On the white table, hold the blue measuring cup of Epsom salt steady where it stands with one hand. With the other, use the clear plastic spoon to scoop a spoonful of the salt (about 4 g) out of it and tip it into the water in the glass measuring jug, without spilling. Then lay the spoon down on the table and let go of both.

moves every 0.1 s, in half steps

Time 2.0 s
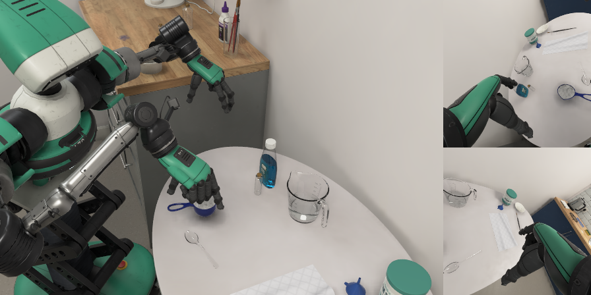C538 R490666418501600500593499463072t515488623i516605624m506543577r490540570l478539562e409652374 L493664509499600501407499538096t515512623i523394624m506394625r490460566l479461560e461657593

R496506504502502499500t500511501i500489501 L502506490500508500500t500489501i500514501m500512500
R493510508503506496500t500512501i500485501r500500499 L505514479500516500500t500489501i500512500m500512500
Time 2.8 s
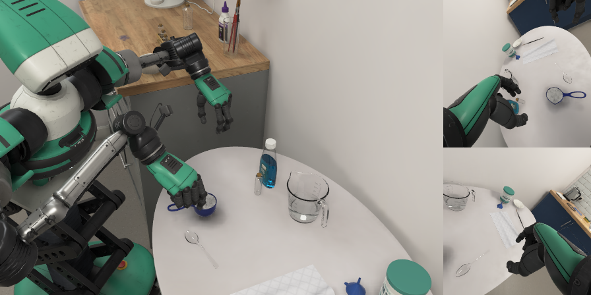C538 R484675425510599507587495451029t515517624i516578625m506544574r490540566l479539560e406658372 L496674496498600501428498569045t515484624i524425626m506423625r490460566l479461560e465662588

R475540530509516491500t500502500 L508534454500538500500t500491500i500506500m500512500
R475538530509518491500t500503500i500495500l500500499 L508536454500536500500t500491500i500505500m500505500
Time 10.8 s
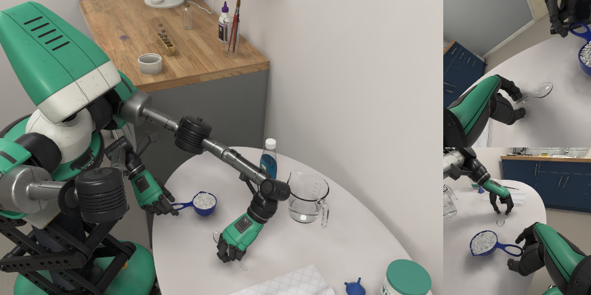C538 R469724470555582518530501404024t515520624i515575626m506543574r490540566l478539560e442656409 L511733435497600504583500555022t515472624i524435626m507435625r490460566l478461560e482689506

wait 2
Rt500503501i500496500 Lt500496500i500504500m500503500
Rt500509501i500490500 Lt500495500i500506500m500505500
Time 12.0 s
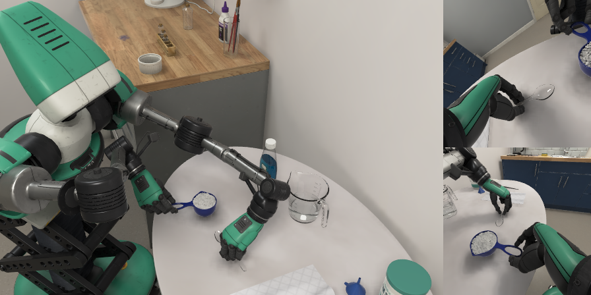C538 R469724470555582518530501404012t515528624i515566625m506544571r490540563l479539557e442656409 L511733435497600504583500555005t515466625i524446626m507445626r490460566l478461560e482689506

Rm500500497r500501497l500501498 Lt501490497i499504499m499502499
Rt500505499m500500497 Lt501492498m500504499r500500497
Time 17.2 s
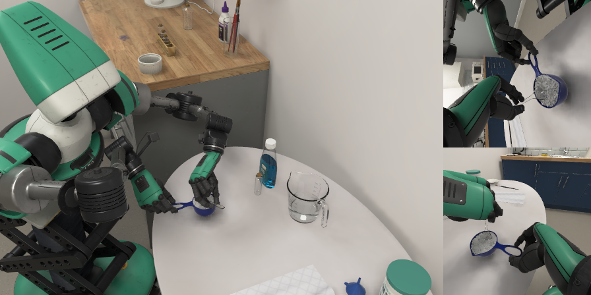C538 R469724470555582518530501404012t515528624i515565625m507544567r490541560l479540554e442656409 L497716463537580453581497558004t516465625i524447626m507445626r490458559l478460554e474705570

L504508491522500513500
L504508489522500513500
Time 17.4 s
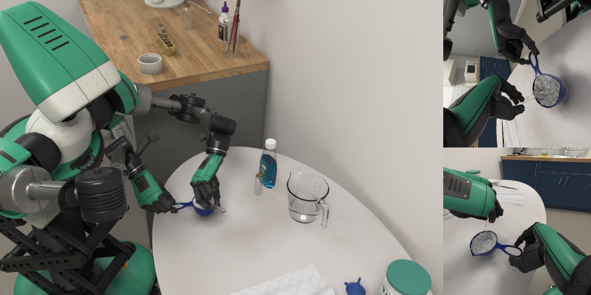C538 R469724470555582518530501404012t515528624i515565625m507544567r490541560l479540554e442656409 L497717462533585460581496558004t516465625i524447626m507445626r490458559l478460554e477704565

L504506489524500513500
L504506491524500513500
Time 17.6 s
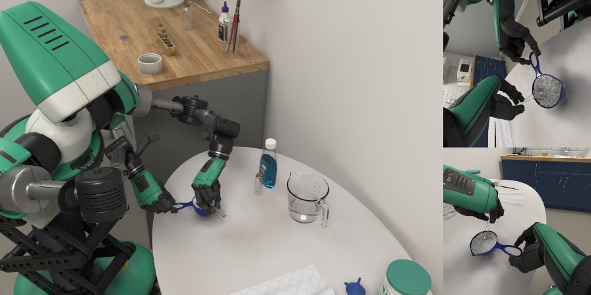C538 R469724470555582518530501404012t515528624i515565625m507544567r490541560l479540554e442656409 L497718462529590467582494557004t516465625i524447626m507445626r490458559l478460554e479703561

L504508491524500513500
L503508492522500513500
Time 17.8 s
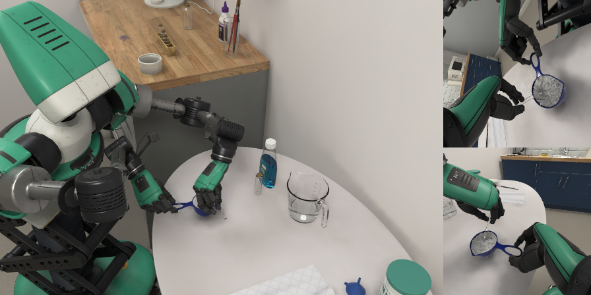C538 R469724470555582518530501404012t515528624i515565625m507544567r490541560l479540554e442656409 L498719461525594475582493557004t516465625i524447626m507445626r490458559l478460554e481702556

L503506492522500513500
L503506492523500511500
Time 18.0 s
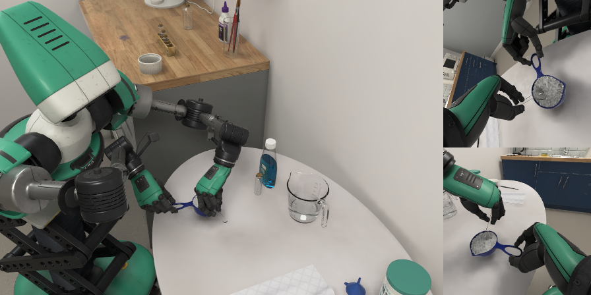C538 R469724470555582518530501404012t515528624i515565625m507544567r490541560l479540554e442656409 L498720461520596483582493556004t516465625i524447626m507445626r490458559l478460554e483701551

L504506491523498511500
L503506492524500513500
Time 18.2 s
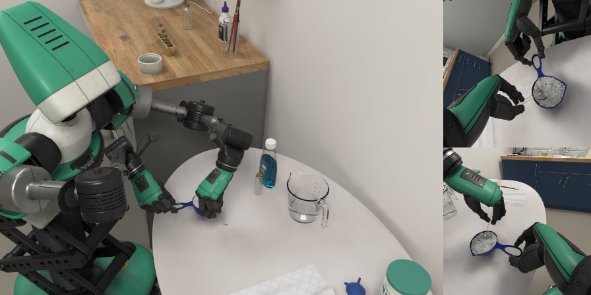C538 R469724470555582518530501404012t515528624i515565625m507544567r490541560l479540554e442656409 L498720460516598491582491556004t516465625i524447626m507445625r490458559l478460554e485699547

L501508493524500513500
L502508495524500513500
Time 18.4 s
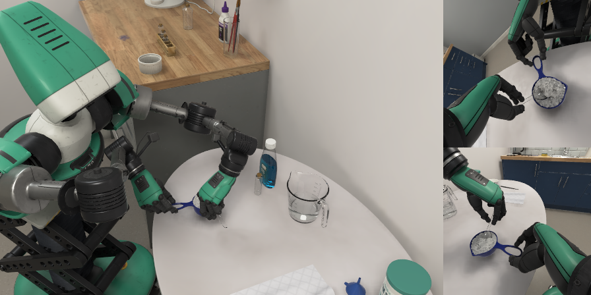C538 R469724470555582518530501404012t515528624i515565625m507544567r490541560l479540554e442656409 L498721460511599500583491555004t516465625i524447626m507445625r490458559l478460554e486698542

L502508495524500513500
L503506496521500512500
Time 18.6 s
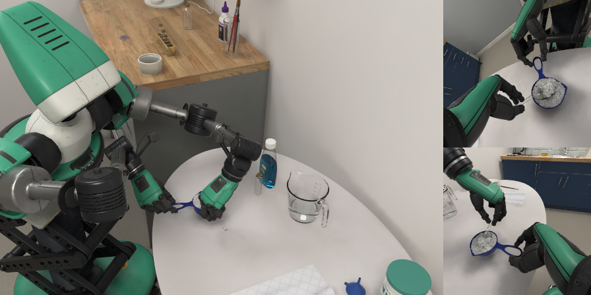C538 R469724470555582518530501404012t515528624i515565625m507544567r490541560l479540554e442656409 L499722460506599508584490554004t516465625i524447626m507445625r490458559l478460554e486697537

L501506497521500512500e508476467
L499506498524500513500e509466469
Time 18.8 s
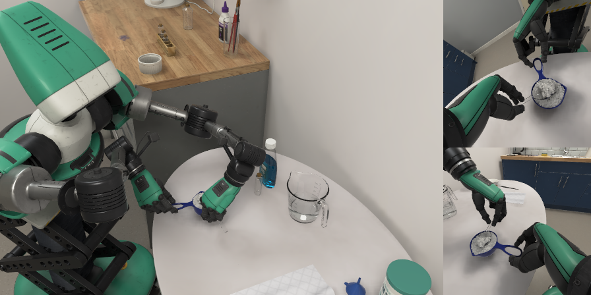C538 R469724470555582518530501404012t515528624i515565625m507544567r490541560l479540554e442656409 L499723460502599516584490553004t516465625i524447626m507445625r490458559l478460554e487695534

L499506498524500513500e509464469
L500504500521500512500e505468469
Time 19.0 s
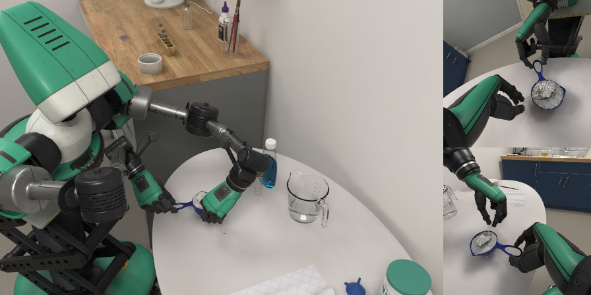C538 R469724470555582518530501404012t515528624i515565625m507544567r490541560l479540554e442656409 L498724460497597525585489552004t516465625i524447626m507445625r490458559l478460554e488691531

L500502500521500510500e504470471
L500498500515500508500e502472477
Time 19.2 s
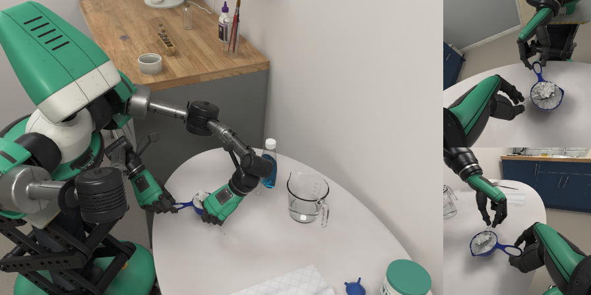C538 R469724470555582518530501404012t515528624i515565625m507544567r490541560l479540554e442656409 L498724460494595532585488551004t516465625i524447626m507445625r490458559l478460554e488688527

L500490500503500501500
L500478500490500494500
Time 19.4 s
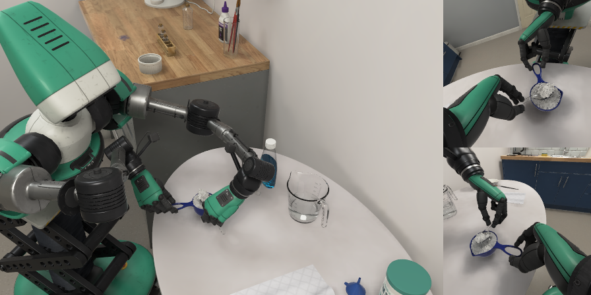C538 R469724470555582518530501404012t515528624i515565625m507544567r490541560l479540554e442656409 L498723460492594534585488551004t516465625i524447626m507445625r490458559l478460554e489686526

L500476500484500490500
L500480500485500492500
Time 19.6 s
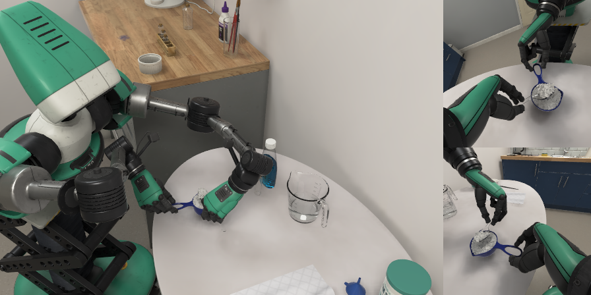C538 R469724470555582518530501404012t515528624i515565625m507544567r490541560l479540554e442656409 L498721460496596529585488552004t516465625i524447626m507445625r490458559l478460554e489685529

hold
L500496500
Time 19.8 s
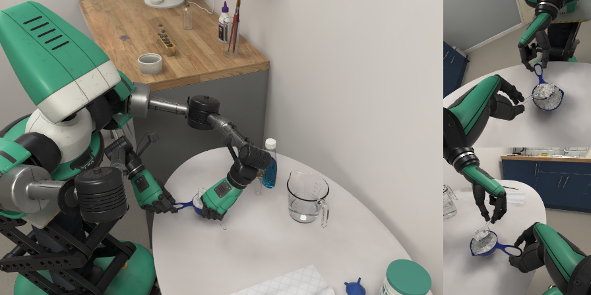C538 R469724470555582518530501404012t515528624i515565625m507544567r490541560l479540554e442656409 L499719460498597525585488552004t516465625i524447626m507445625r490458559l478460554e489685531

hold
hold
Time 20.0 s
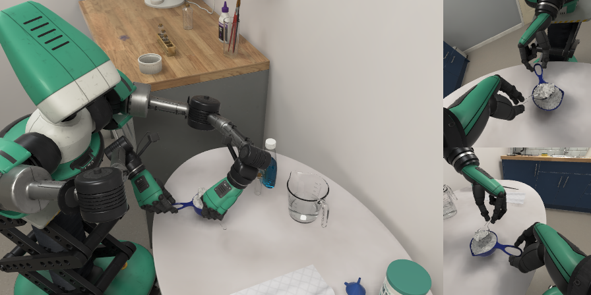C538 R469724470555582518530501404012t515528624i515565625m507544567r490541560l479540554e442656409 L499719460497597526585488552004t516465625i524447626m507445625r490458559l478460554e489685531

hold
L504494503500496500500
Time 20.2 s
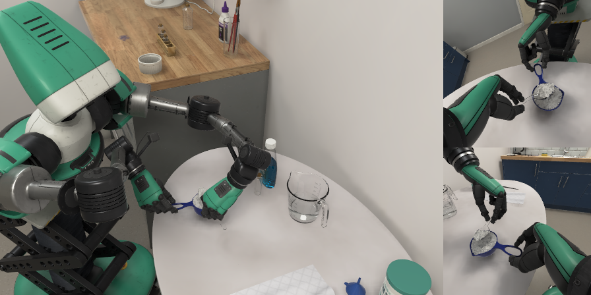C538 R469724470555582518530501404012t515528624i515565625m507544567r490541560l479540554e442656409 L499719460497597526585488552004t516465625i524447626m507445625r490458559l478460554e489685531

L509488504498492501500
L517476507498486501500
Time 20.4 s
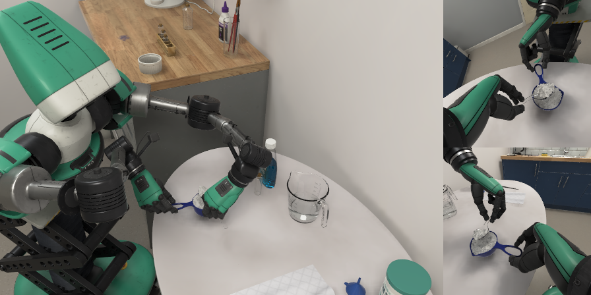C538 R469724470555582518530501404012t515528624i515565625m507544567r490541560l479540554e442656409 L499718460497597525583489554004t516465625i524447626m507445625r490458559l478460554e489685532

L522466509500482500500
L530454512500478500500
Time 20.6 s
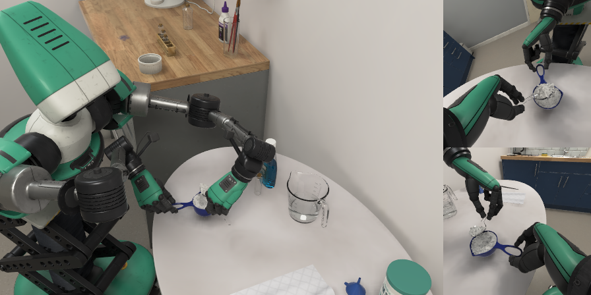C538 R469724470555582518530501404012t515528624i515565625m507544567r490541560l479540554e442656409 L502715461495597525580489560004t516465625i524447626m507445625r490458559l478460554e490684533

L537448515500472500500e504470518
L540444518500468500500
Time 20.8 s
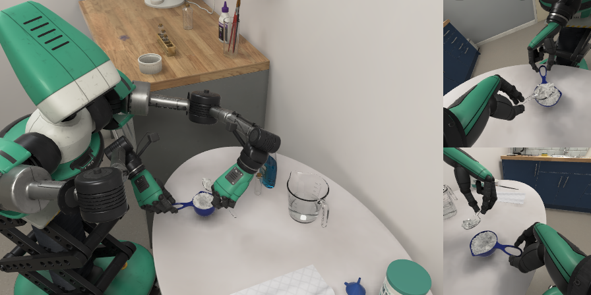C538 R469724470555582518530501404012t515528624i515565625m507544567r490541560l479540554e442656409 L505710462492597524574489567004t516465625i524447626m507445625r490458559l478460554e490681534

L541444520500468500500
L543452519500468500500
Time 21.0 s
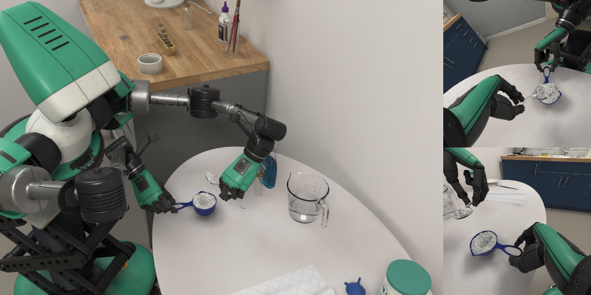C538 R469724470555582518530501404012t515528624i515565625m507544567r490541560l479540554e442656409 L509704464490597523565489575004t516465625i524447626m507445625r490458559l478460554e490678536

L543462519500468500500
L543472519502466499500
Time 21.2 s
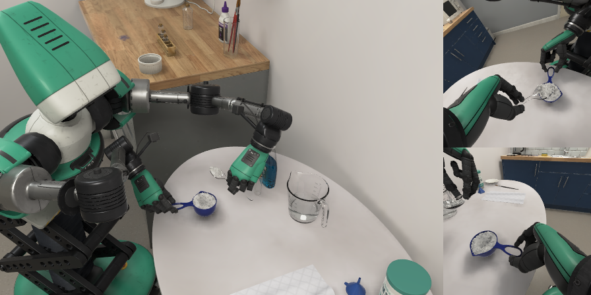C538 R469724470555582518530501404012t515528624i515565625m507544567r490541560l479540554e442656409 L514700466487597522556489582004t516465625i524447626m507445625r490458559l478460554e490676537

L543480519502466499500t500491497m499502499
L542490517499468498500
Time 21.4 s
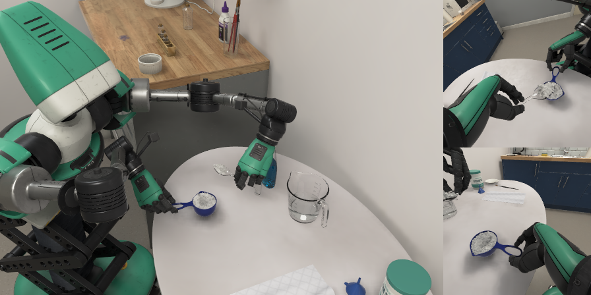C538 R469724470555582518530501404012t515528624i515565625m507544567r490541560l479540554e442656409 L518698468484597521545488588004t516465625i524447626m507445626r490458559l478460554e490675539

L543496519499468498500
L541500520500468500500
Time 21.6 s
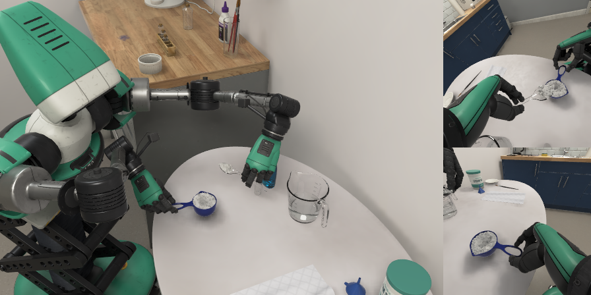C538 R469724470555582518530501404012t515528624i515565625m507544567r490541560l479540554e442656409 L523698470483597518535489593004t515464625i524447626m506444626r490458559l478460554e490675541

L541498520500466500500m500504498
L543500519500466500500
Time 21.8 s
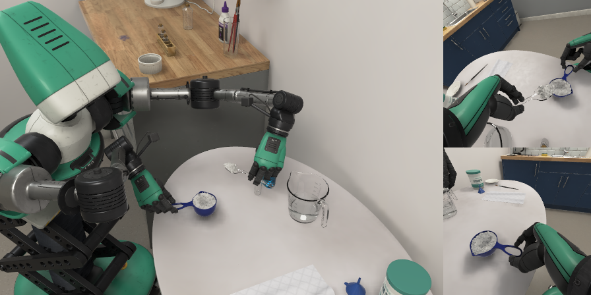C538 R469724470555582518530501404012t515528624i515565625m507544567r490541560l479540554e442656409 L527697472480597516523489597004t515464625i524447626m506444626r490458559l478460554e490674543

L541500520500468500500
L543498519499468498500e498490519
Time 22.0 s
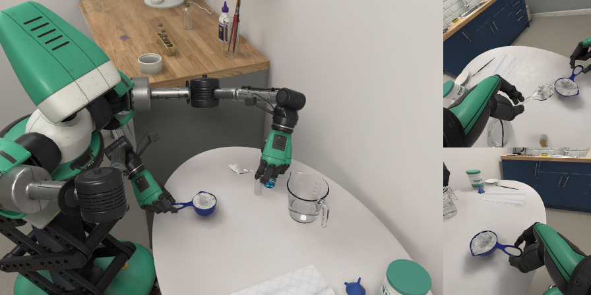C538 R469724470555582518530501404012t515528624i515565625m507544567r490541560l479540554e442656409 L531698474478597514512489599004t515465625i524447626m507444625r490458559l478460554e490674544

L541498520499468498500
L541498520500466500500
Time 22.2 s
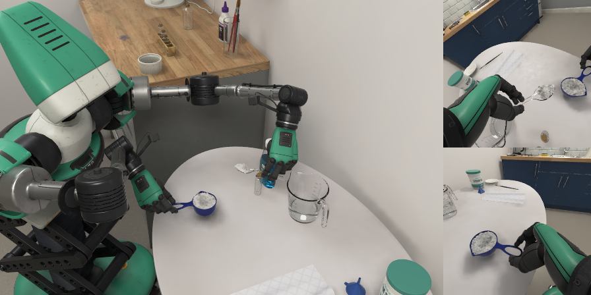C538 R469724470555582518530501404012t515528624i515565625m507544567r490541560l479540554e442656409 L536697475477597511500489599004t515465625i524447626m507444625r490458559l478460554e490673546

L541500520500466500500
L542500517499468498500
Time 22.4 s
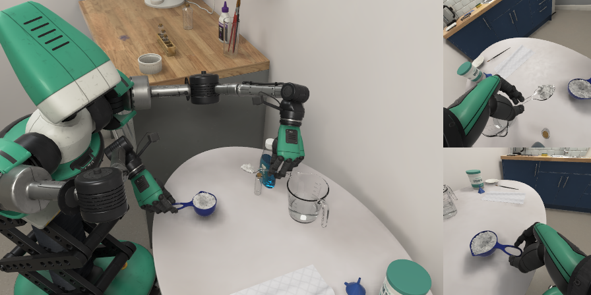C538 R469724470555582518530501404012t515528624i515565625m507544567r490541560l479540554e442656409 L540697477476597508487489599004t515465625i524447626m507444625r490458559l478460554e490673547

L540500518499468498500
L541498520500466500500
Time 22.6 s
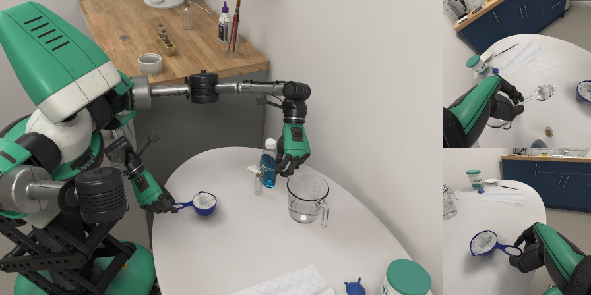C538 R469724470555582518530501404012t515528624i515565625m507544567r490541560l479540554e442656409 L544698479475597505476489597004t515465625i524447626m507444625r490458559l478460554e489673548

L541498520500466500500
L541498520502468499500
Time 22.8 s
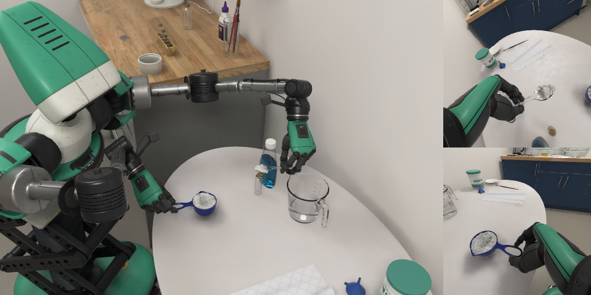C538 R469724470555582518530501404012t515528624i515565625m507544567r490541560l479540554e442656409 L549697481474597502464489593004t515465625i524447626m507444625r490458559l478460554e489672549

L541500520502468499500
L540500518500468500500
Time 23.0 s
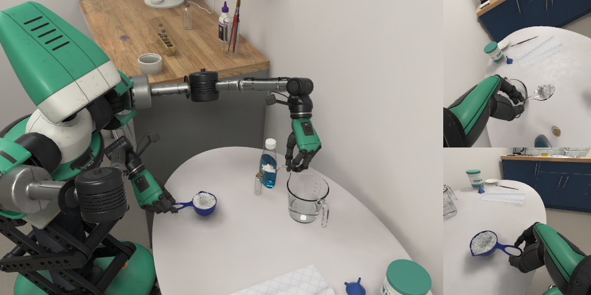C538 R469724470555582518530501404012t515528624i515565625m507544567r490541560l479540554e442656409 L553697483474597499454488588004t515465625i524447626m507444625r490458559l478460554e489672549

L540500518499466498500
L540500518499466498500
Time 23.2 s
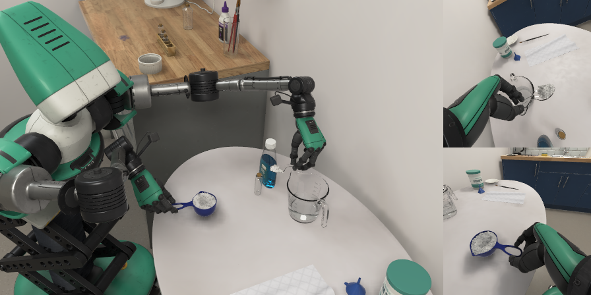C538 R469724470555582518530501404012t515528624i515565625m507544567r490541560l479540554e442656409 L557698485475597496444489582004t515465625i524447626m507444625r490458559l478460554e489672549

L541500520500468500500
L540502518500468500500
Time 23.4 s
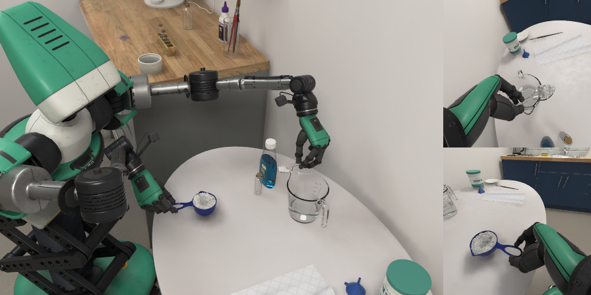C538 R469724470555582518530501404012t515528624i515565625m507544567r490541560l479540554e442656409 L562698487475597493434489575004t515465625i524447626m507444625r490458559l478460554e489671549

L540506518502468499500t502491497
L538508519501468497500e499492503
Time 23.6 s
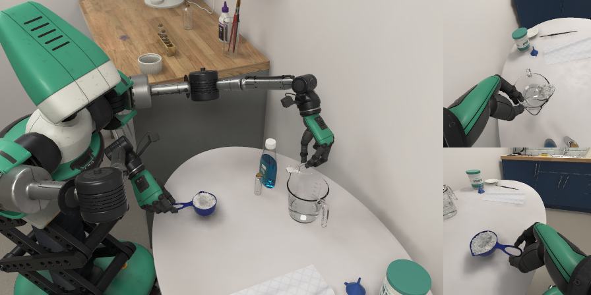C538 R469724470555582518530501404012t515528624i515565625m507544567r490541560l479540554e442656409 L566698488476597490426488566004t515464625i524447626m507444625r490458559l478460554e489671548

L538510517499470498500
L533510517500474500500
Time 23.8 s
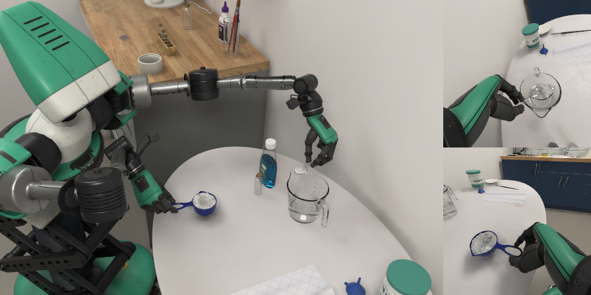C538 R469724470555582518530501404012t515528624i515565625m507544567r490541560l479540554e442656409 L570699490478597488419489558004t515464625i524447626m507444625r490458559l478460554e489670548

L526510512500478500500
L517506507500484500500
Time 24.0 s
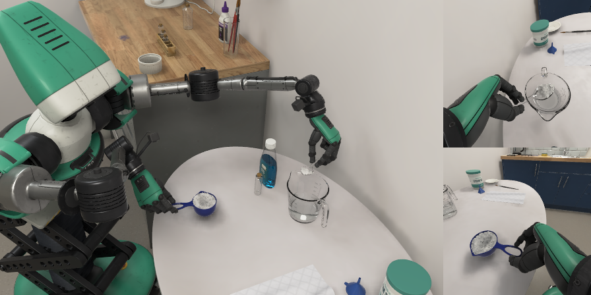C538 R469724470555582518530501404012t515528624i515565625m507544567r490541560l479540554e442656409 L573700491478597486415488551004t515464625i524447626m507444625r490458559l478460554e490670547

L512504505502490499500
hold
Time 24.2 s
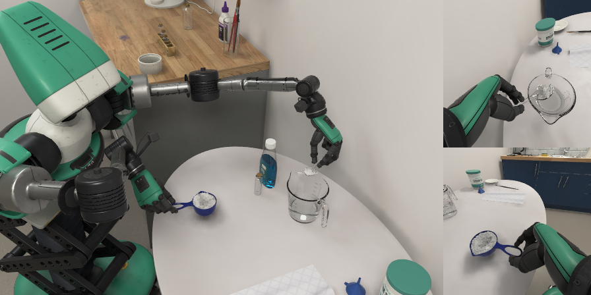C538 R469724470555582518530501404012t515528624i515565625m507544567r490541560l479540554e442656409 L574701492479597485413488547004t515464625i524447626m507444625r490458559l478460554e490670547

L500500500499498498500
hold
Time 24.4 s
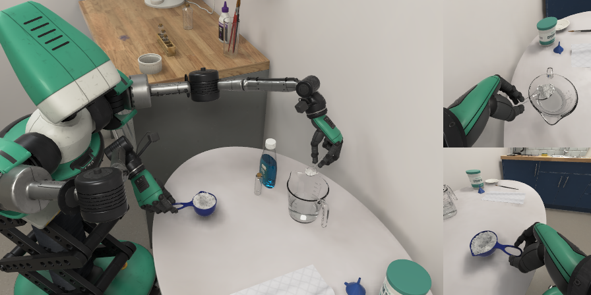C538 R469724470555582518530501404012t515528624i515565625m507544567r490541560l479540554e442656409 L575701492480597485412489547004t515464625i524447626m507444625r490458559l478460554e490670547

hold
L500496500505500497500
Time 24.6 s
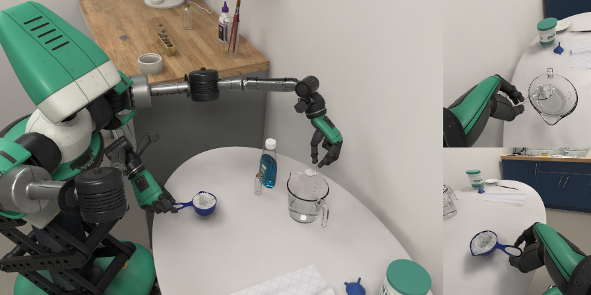C538 R469724470555582518530501404012t515528624i515565625m507544567r490541560l479540554e442656409 L574701492480597485412489547004t515464625i524447626m507444625r490458559l478460554e490670547

L499492498511500495500
L497488495517500489500
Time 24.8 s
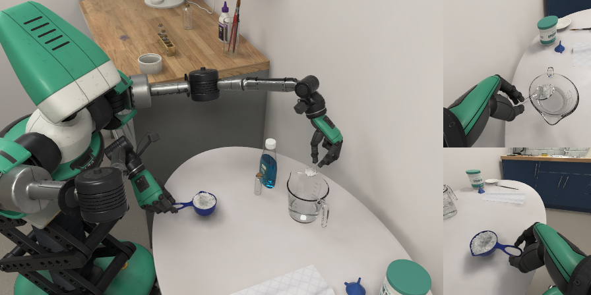C538 R469724470555582518530501404012t515528624i515565625m507544567r490541560l479540554e442656409 L575701492481597487412489546004t515464625i524447626m507444625r490458559l478460554e490669547

L496484493524500486500
L495482494528500484500
